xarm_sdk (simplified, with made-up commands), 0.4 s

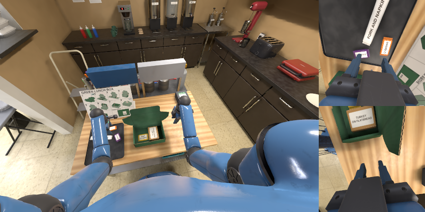R 497 -211 165, 1 17 -99, 100 -1 0, 38. L 544 305 105, 0 -1 -100, 100 6 0, 61. Base. Camera 103 -13 896, 60 -12 -79, -19 -98 0
right.set_servo_cartesian([497.0, -211.3, 164.7, 179.8, -9.9, 89.3])
right.set_gripper_position(344)
left.set_servo_cartesian([544.2, 304.8, 104.9, -179.9, 0.4, 93.3])
left.set_gripper_position(552)
base.move(0.0, 0.0, 0.0)

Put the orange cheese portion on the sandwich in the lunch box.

right.set_servo_cartesian([497.3, -211.7, 164.4, 179.8, -9.9, 89.3])
left.set_servo_cartesian([594.2, 324.8, 97.6, -180.2, -0.2, 96.1])
base.move(0.1, 0.1, 0.0)
